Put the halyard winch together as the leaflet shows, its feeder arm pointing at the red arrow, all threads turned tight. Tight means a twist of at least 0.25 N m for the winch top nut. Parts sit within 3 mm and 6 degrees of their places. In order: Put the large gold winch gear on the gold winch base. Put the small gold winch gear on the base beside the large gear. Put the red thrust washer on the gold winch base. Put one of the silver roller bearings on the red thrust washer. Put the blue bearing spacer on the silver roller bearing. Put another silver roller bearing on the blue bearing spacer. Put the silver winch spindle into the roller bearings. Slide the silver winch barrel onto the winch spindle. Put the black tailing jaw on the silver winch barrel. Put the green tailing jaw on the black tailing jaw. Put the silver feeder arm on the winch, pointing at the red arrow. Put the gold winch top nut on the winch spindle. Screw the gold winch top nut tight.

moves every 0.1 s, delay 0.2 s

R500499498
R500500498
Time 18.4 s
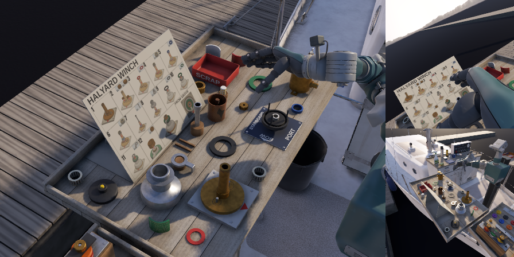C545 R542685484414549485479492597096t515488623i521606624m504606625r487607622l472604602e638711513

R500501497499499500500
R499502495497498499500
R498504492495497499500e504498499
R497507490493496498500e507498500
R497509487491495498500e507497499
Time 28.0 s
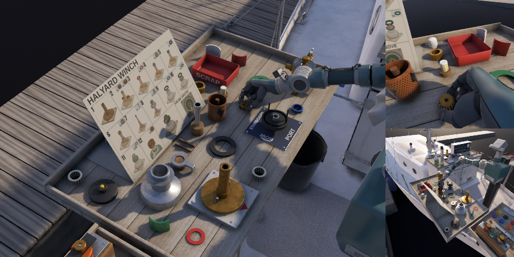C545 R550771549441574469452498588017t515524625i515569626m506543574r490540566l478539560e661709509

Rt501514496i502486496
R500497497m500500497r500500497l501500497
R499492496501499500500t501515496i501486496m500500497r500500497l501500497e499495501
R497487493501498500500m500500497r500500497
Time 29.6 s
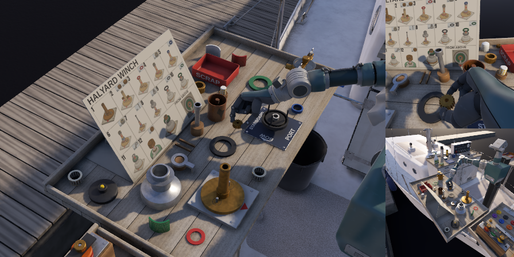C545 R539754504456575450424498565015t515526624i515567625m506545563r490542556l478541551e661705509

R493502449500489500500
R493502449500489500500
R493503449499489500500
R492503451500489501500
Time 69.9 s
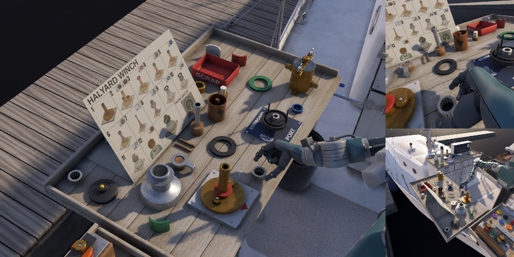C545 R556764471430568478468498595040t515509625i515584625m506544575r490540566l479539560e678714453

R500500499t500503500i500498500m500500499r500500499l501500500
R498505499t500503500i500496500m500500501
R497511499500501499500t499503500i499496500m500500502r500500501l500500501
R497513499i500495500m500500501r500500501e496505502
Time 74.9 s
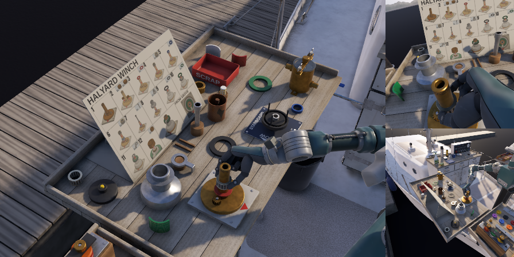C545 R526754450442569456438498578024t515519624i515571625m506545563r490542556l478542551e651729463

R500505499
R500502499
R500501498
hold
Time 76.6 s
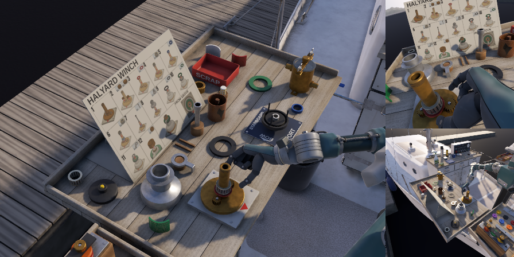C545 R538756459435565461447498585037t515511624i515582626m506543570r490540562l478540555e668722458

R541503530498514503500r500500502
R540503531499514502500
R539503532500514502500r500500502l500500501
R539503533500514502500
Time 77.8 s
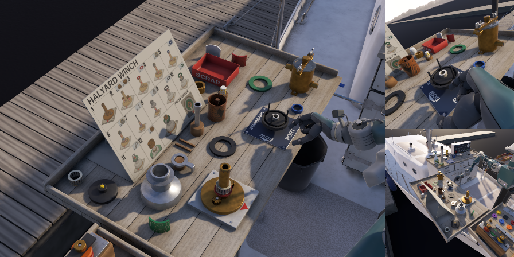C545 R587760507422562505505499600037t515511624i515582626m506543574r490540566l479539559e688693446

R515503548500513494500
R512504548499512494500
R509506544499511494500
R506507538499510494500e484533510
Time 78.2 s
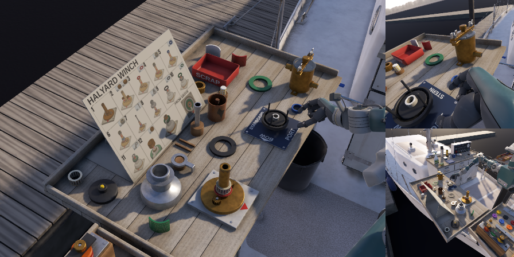C545 R596762529429568519524498597037t515511624i515582626m506543574r490540566l479539559e685703449

R502508526499507495500e485523509
R499507515500504497500e488518506
R499505505e494510503
Re498503501
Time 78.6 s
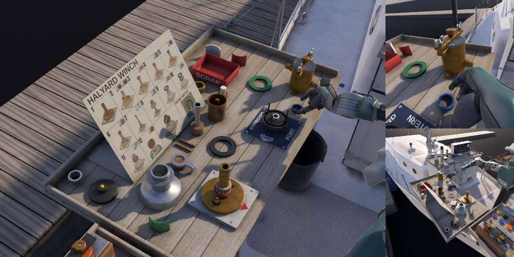C545 R598766544437574525535499594037t515511624i515582626m506543574r490540566l479539559e679714453

R500498499500501500500
hold
hold
hold
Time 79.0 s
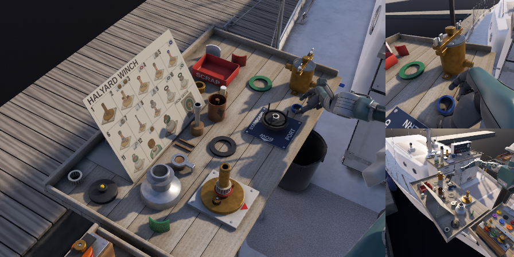C545 R598767545438574526537499593037t515511624i515582626m506543574r490540566l479539559e678714453

hold
R500498498
hold
R500498499
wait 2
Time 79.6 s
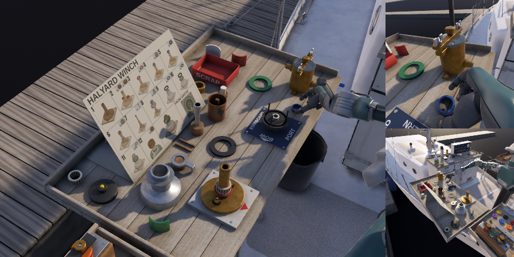C545 R598767545438574526537499593037t515511624i515582626m506543574r490540566l479539559e678714453

R500499498
R499502498t500505500i500496500
R498507499
R497509500501499500500i500495500
R498509500t500504500i500495500
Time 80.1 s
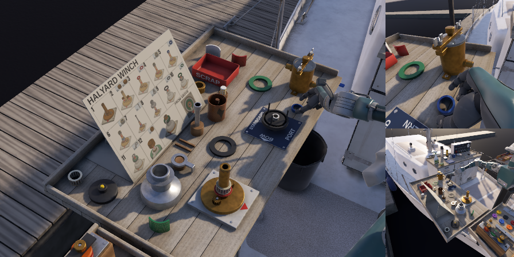C545 R598768545438574526537499593032t515514624i515580626m506543574r490540566l479539559e678715453

R500507499t500504500i500494500
Ri500494500
R500500498t500504500i500494500
Ri500494500
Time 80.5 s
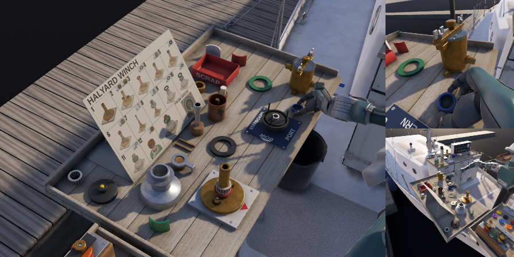C545 R598771545438574526536498593025t516518624i515572626m506543574r490540566l479539559e677717453

Rt499504500i499497500
Rt499505499i500494498r500500499
Rt500510498i501489497m500500497r500500497l500501498
Rt500515497i502485496l501500497
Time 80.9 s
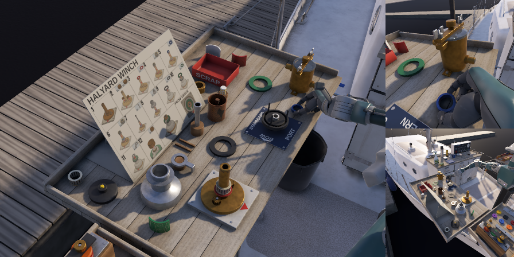C545 R598771545438574526536498593023t516519625i515570626m506543574r490540566l479539559e677717453

Rm500500497r500500497l501500497
R500499499t500513498i502488498m500500497r500500497l501501498
R500496497t500514497i502487497m500500497r500500497l500500498
R500492495t499510498i501491498m500500497r500500497l500500498
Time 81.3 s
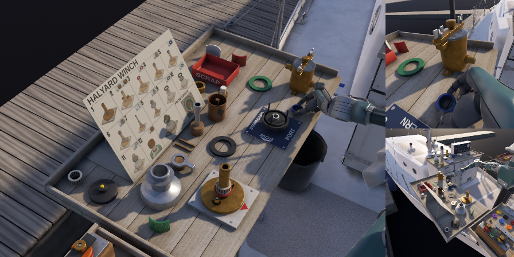C545 R598771545438574525536498593022t516519624i515569625m506543570r490540562l479539556e677717453

R501488488500499500500t500507499i501494499m500500497r500500497l500500498
R501486479500497500500m500500497r500501498l500501498
R499484469500495500500i501494499m500501498
R495483461500493500500l500501499
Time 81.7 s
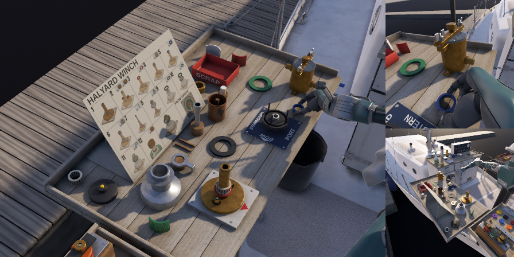C545 R598767540437574524534498594022t515519624i516570626m506543566r491540559l479540553e680712452

R491482456500492500500r499501499
R488482454500491500500t501509499i501492498m500500499
R486482453500490500500t501510499i501490498l500501499
R482482454500490500500t501511498i501489497m500501498r500501499
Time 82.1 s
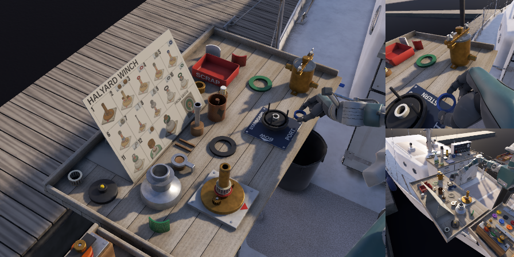C545 R594760523435574518524498597023t515519624i516570626m506544565r490541558l479541553e686699448

R479482456499491500500t501513498i501488497r500501498
R475482459499491500500t501514497i501486496l500500499
R473483460500491500500t502515497r500501499
R470483462500491500500t501513498i501488498
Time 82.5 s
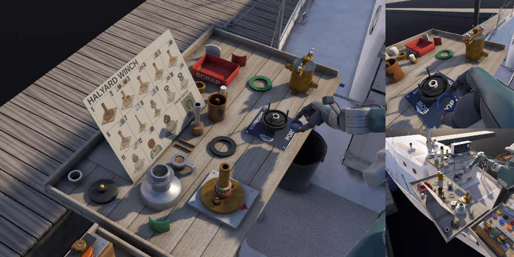C545 R585752504434574508510498599023t515520624i515569625m506545563r490542556l478542551e687693446

R468483463500492500500t501511498i502490498m500500499
R466484465500492501500t501510498i502491498
R465484466500492501500t500508499i501492498
R464484466500492500500t500506499i501493499
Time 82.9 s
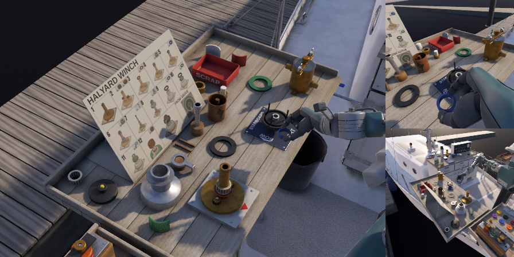C545 R571745488433574500498498600023t516520624i515569625m506545563r490543556l478542551e685701449

R463485466500492500500m500499501r500500501l501500501
R463486466500492500500t500507499m500499502e464539516
R463486467500493500500t500508499i501492498e459533516
R463486466500493500500t500507499i501493498
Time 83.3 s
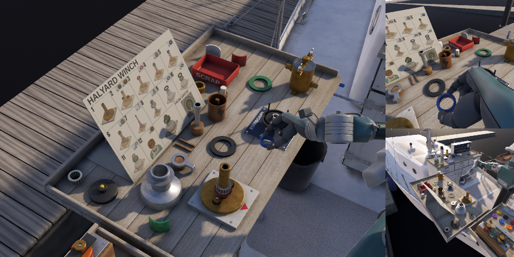C545 R555739474433574492486498599023t516519624i515570626m506544563r490543557l478542552e672720456

R463487466500493500500m500500501
R463488466500493501500
R465490468500493500500r500500501
R469492471500494500500
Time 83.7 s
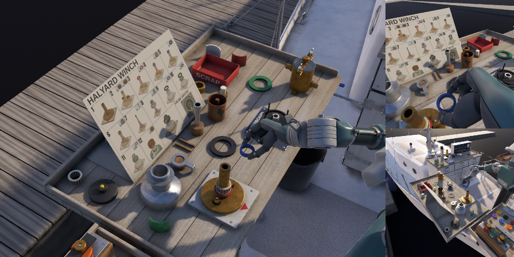C545 R536733458435574484474498597023t515519624i515569625m506544565r490543557l479542552e649732463

R475496476500495500500
R484501484e482503501
R492503491500498501500
R497502496500499501500
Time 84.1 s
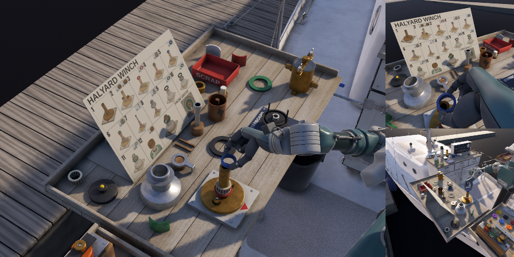C545 R527732450436574480469498595023t515519624i515569625m506544565r490543558l479542552e633736464

hold
hold
hold
R500502500499500499500
R500504502498500498500
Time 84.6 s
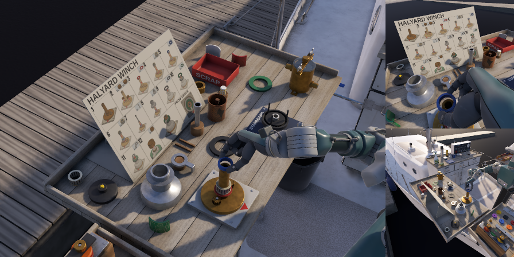C545 R526732449436574480468498595023t515519624i515569625m506544565r490543558l479542552e633736464

R500505501498500498500
R500506499
R500506498
R500507499
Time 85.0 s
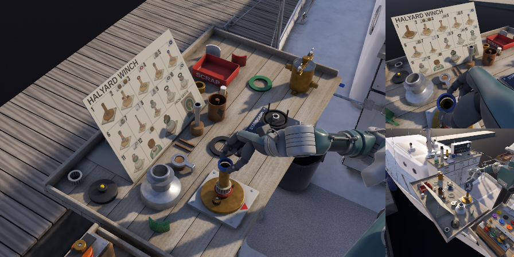C545 R526735450437575478468501595023t515519624i515569625m506544565r490543558l479542552e634736464

R500508499
R500508499
R500508498
R500511498
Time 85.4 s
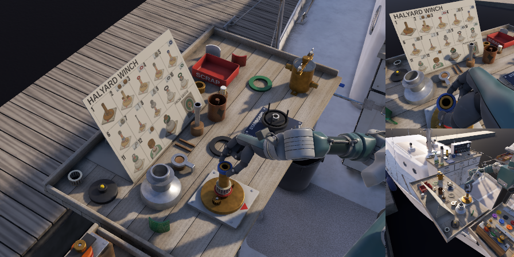C545 R526739450437575478468501595023t515519624i515569625m506544565r490543558l479542552e635738463

R500516498
R500520499
R501523499
R501521499
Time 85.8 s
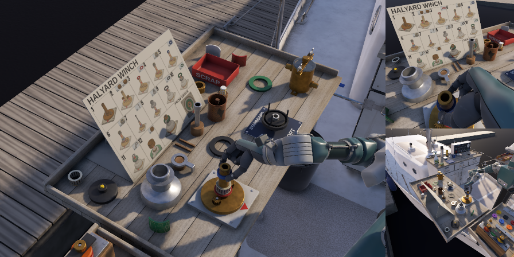C545 R526745450438575478468501595023t515519624i515569625m506544565r490543558l479542552e637741461

R500515498
R499510498
R499506498
R500503499
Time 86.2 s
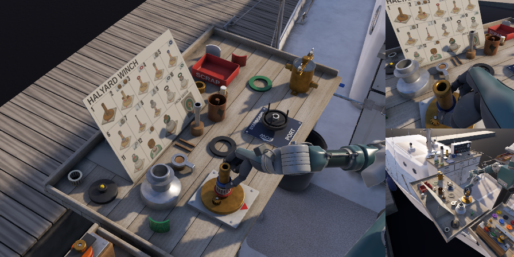C545 R526753450438575478468501595023t515519624i515569625m506544565r490543558l479542552e640744459

hold
hold
hold
Rt501504500i500497500
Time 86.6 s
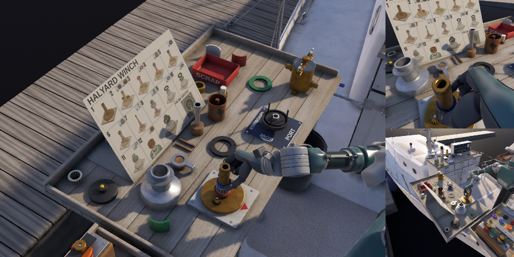C545 R526753450437575478468501595023t515519624i515569625m506544565r490543558l479542552e640744458

Rt500499500i500499500
Ri500501500
R500498499t500498500i500501500
R503495500502501500500t500498500i500502500
R507491503503502501500t500497500i500503500e507492503
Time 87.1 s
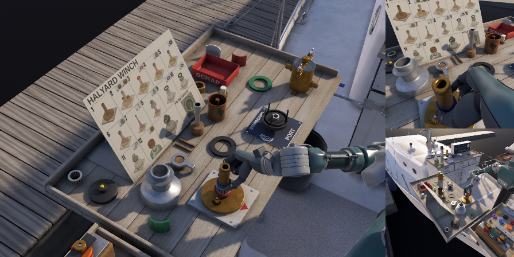C545 R526753450437575478468501595025t515517624i515571625m506544565r490543558l479542552e640744458

R511485510503504501500t500495500i500508500m500499503r500499503l500499501
R514480517501506499500t500498500m500500506r500498504
R514474525500509498500i500505500m500500506r500499503l501497504
R512469533501512497500m500500506r500500502l500499505
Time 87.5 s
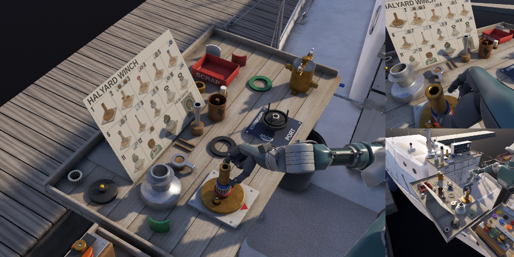C545 R531747455436575484474498596032t515513624i515578625m506544568r490541560l478541553e643740460

R510467536501514496500r500500502l500499505
R509466536501514496500
R509465536500514495500r500500502e487478511
R509464537500515494500r500500502l500500501e484477511
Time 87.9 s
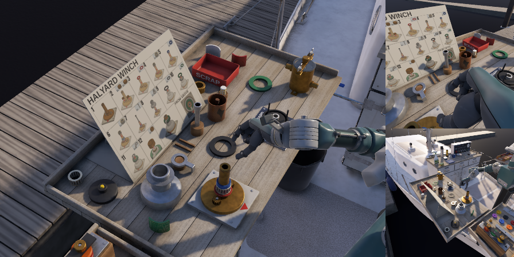C545 R536733471438578497493498600033t515514624i515579625m506544574r490541563l478539558e641733464

R508465537500516493500e480477510
R507466537500516493500
R506468534500514493500r500499501
R506472530499512494500
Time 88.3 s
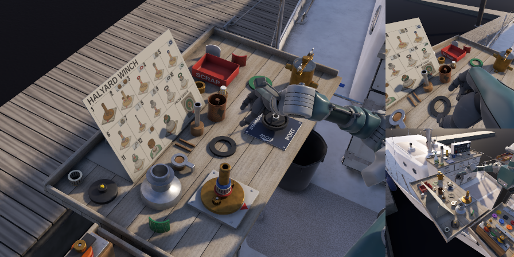C545 R540718488447584509516499599033t515514624i515579625m506544574r490541565l478539559e632722469

R504480521499510496500
R503487513500507497500
R501493506
hold
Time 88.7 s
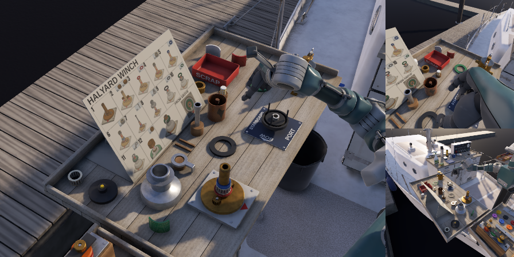C545 R543709499454588515530499595033t515514624i515579625m506544574r490540566l478539559e625716471

hold
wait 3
R500500498
hold
hold
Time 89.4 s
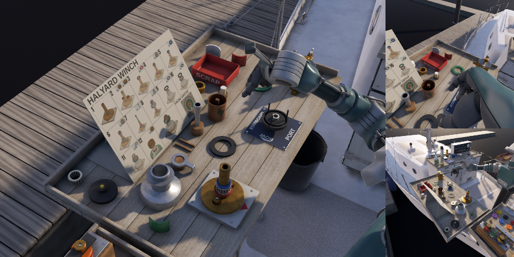C545 R543709499455588516531499595033t515514624i515579625m506544574r490540566l478539559e625715471

hold
Rt500499500i500502500m500500501
Rt500494501i502508501m499501512
Rt500485501i505517501m498513534
Rt500478499i506519500m499544547
Rt500481498i506517498m501557537
Rt500488498i504510498m502548517
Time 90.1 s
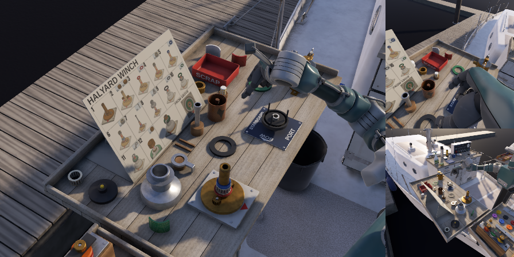C545 R543709499455588516531499595052t515504626i518592627m505548598r490540566l478539559e625715471

Rm501525502
Rm500510499
hold
B500499503
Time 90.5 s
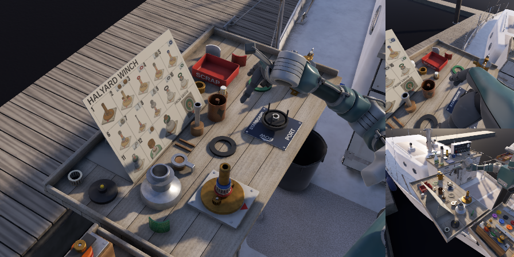C545 R543709499455588516531499595096t515488623i523604625m506604626r490540566l478539559e625715471

B502499511
B503500522
B505500534
B507499545
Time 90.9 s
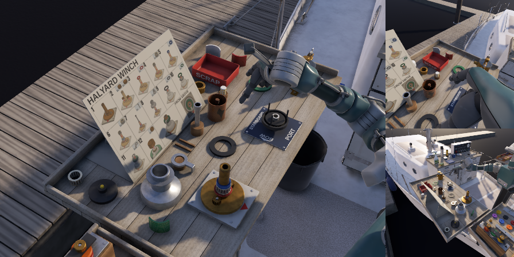C545 R540709498454588515529499596096t515488623i523604625m506607625r490540566l478539559e621715472

B508499555
B509499563
B510499569
B511499573
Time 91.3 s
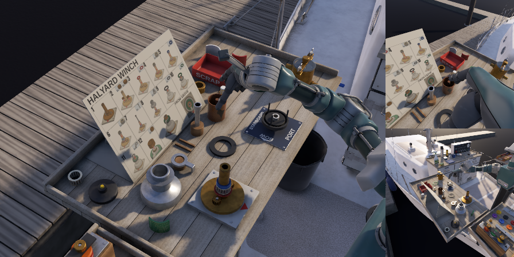C545 R517709490453588508514499599096t515488623i523604625m506607625r490540566l478539559e599715475

B511500576
B511500577
B511499577
B511499574
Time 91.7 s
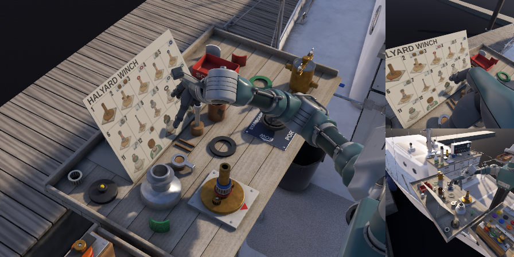C545 R484709469452588497492499600096t515488623i523604625m506607625r490540566l478539559e567715473

B510499570
B509499564
B508499556
B507500547
